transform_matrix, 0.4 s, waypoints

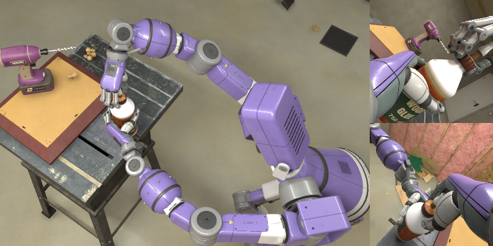R 596 -305 1106, -6 9 -99, 53 84 4, 45, tips 15 17 124, 21 77 125, 4 77 125, -12 77 122. L 591 -315 1019, -39 -92 0, -92 39 1, 68, tips 15 -1 125, 21 -85 125, 4 -84 126, -13 -86 122. Camera 566 495 2325, -11 -48 -87, -98 19 2
right matrix: -0.843 0.534 -0.058 0.596 0.529 0.844 0.086 -0.305 0.095 0.041 -0.995 1.106; gripper: 0.045; thumb: 0.015 0.017 0.124; index: 0.021 0.077 0.125; middle: 0.004 0.077 0.125; ring: -0.012 0.077 0.122
left matrix: 0.003 -0.919 -0.395 0.591 -0.007 0.395 -0.919 -0.315 1.000 0.006 -0.005 1.019; gripper: 0.068; thumb: 0.015 -0.001 0.125; index: 0.021 -0.085 0.125; middle: 0.004 -0.084 0.126; ring: -0.013 -0.086 0.122

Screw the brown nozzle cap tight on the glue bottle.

right matrix: -0.840 0.542 -0.012 0.593 0.542 0.840 -0.001 -0.303 0.010 -0.007 -1.000 1.110; gripper: 0.031; thumb: 0.015 0.023 0.124; index: 0.021 0.069 0.125; middle: 0.004 0.068 0.125; ring: -0.012 0.068 0.122
left matrix: 0.002 -0.919 -0.394 0.591 -0.009 0.394 -0.919 -0.315 1.000 0.006 -0.008 1.020; gripper: 0.053; thumb: 0.018 -0.041 0.123; index: 0.020 -0.057 0.120; middle: 0.005 -0.070 0.123; ring: -0.013 -0.077 0.121
